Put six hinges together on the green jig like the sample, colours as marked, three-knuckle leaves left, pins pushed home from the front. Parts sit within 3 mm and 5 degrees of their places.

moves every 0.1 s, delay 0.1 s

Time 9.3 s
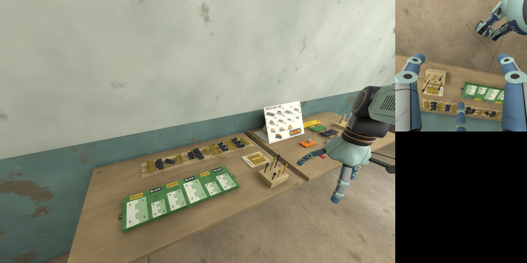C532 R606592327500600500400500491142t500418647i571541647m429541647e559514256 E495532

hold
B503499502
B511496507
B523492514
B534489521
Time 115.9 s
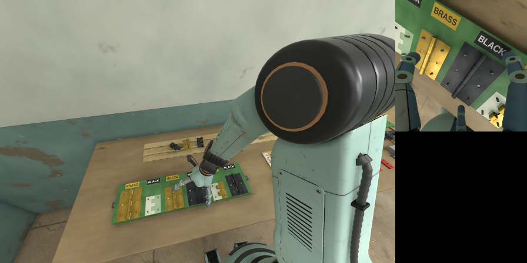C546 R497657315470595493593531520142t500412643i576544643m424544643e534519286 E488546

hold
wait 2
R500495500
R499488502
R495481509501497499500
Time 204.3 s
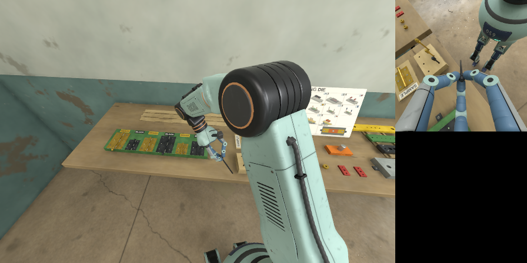C546 R522629335569565468429555457006t500489646i511506646m491505646e514537300 E488546

R475522483513468464500
R478520482519464472500
R480520482521460479500
R482520482522457487500
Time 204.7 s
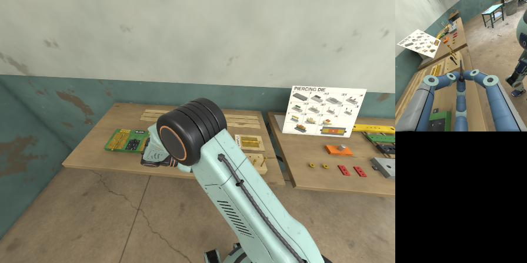C546 R513637329595523521489588454006t500489646i511506646m491505646e490550292 E488546

R483520484522456494500
R483521484520454501500
R483523485516453507500
R484526486511452513500
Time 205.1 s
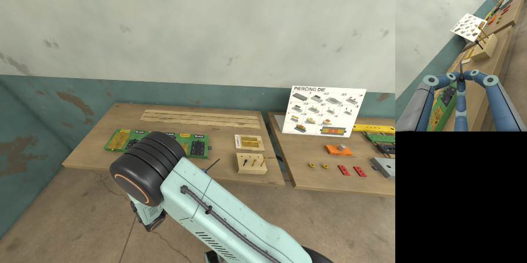C546 R504645324561501579515598487006t500489646i511506646m491505646e475560278 E488546

R484529487507455515500
R486532490503471511500
R488533494500487506500
R492526497
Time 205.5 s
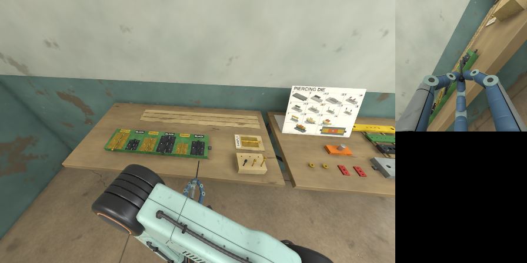C546 R497658320512500599501600500006t500489646i511506646m491505646e466578274 E488546

R497517499500499501500
R500508501
hold
hold
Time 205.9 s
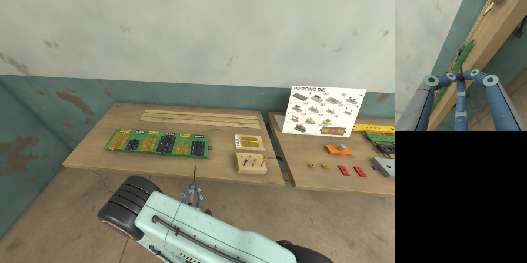C546 R495665319510500600500600500006t500489646i511506646m491505646e465583275 E488546

hold
hold
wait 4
R501499505
R502497511
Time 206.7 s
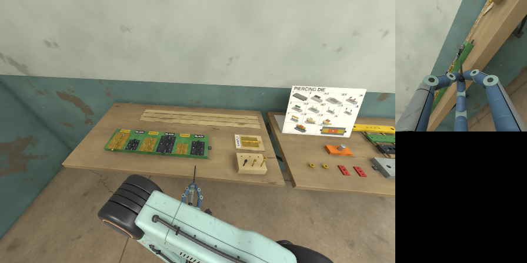C546 R495665320510500600500600500006t500489646i511506646m491505646e465583276 E488546

R503496517
R504495521
R504495520
R503496517
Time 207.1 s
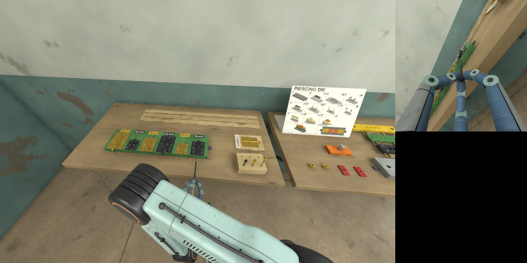C546 R497663327510500599500600500006t500489646i511506646m491505646e470580285 E488546

R502498513
R501499510
R500500508
R500501506
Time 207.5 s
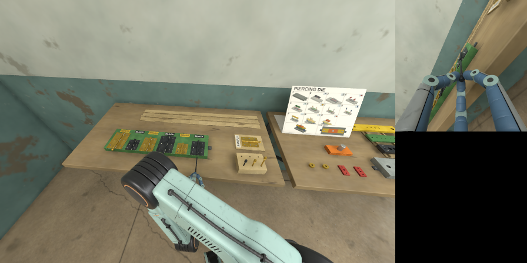C546 R497662332510500599500600500006t500489646i511506646m491505646e473579290 E488546

R499501505
R499500505
R500500505
R500500505
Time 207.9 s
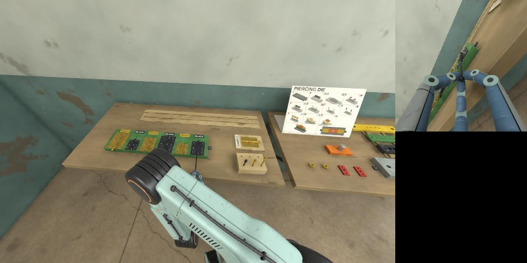C546 R497662335510500600500600500006t500489646i511506646m491505646e475579292 E488546

R500500503
R500500502
Rt501519489i474485481
hold
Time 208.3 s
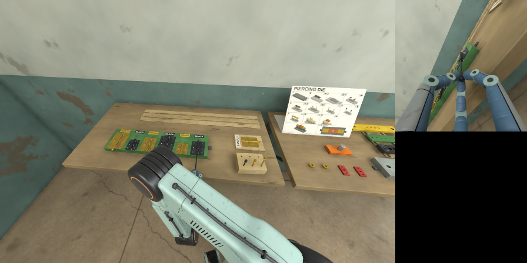C546 R497662336510500600500600500006t500489646i511506646m491505646e475579292 E488546

Rt501519489
Rt501519489
Rt501519489
R501500503t501519489
R501499506t501519489
R500499510498500500500t501519489
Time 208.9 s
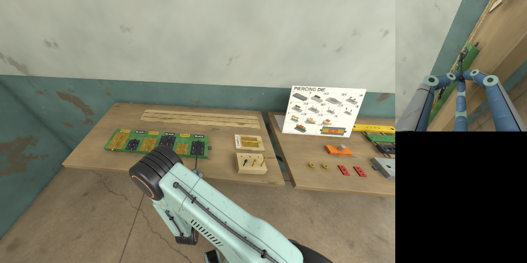C546 R497662337510500600500600500006t500489646i511506646m491505646e476579294 E488546

R500499513496500500500t501519489
R501498518493500501500t501519489
R502498522490500501500t501519489
R502498524488500501500t501519489
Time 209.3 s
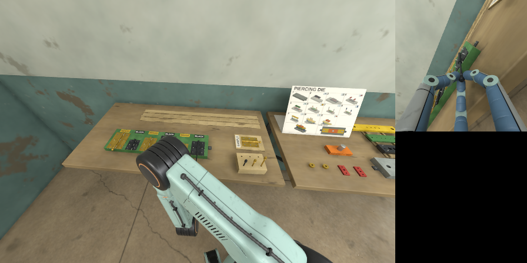C546 R498662345510510599499599490006t500489646i511506646m491505646e482571298 E488546

R503498524489500501500t501519489
R503498524492500501500t501519489i474485480
R503499523495500500500t501519489
R502500519t501518490
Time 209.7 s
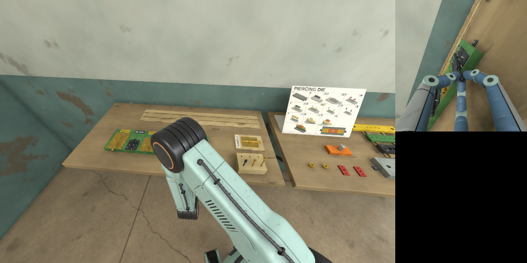C546 R499662355510522597498598478006t500490645i512506646m492506646e491562303 E488546

R502500514t502518490i473485480
R501500509t502518490
R501500507t502518489m524485481
R501500505t502518490
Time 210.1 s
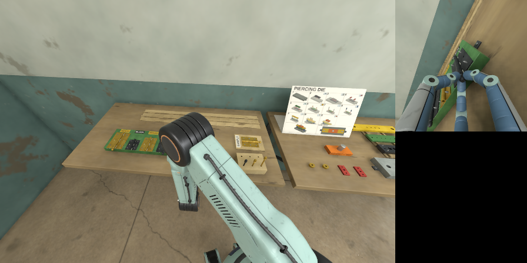C546 R499662359510522597498598478006t500490645i512506646m491506646e494561305 E488546

Rt502518489
R501500504t502518490
Rt502517490
Rt502517490
Rt502517490
Rt502517490
Rt502517490
Rt501513493i479489486m519488487
R501500503t500505498i492496496m507496496
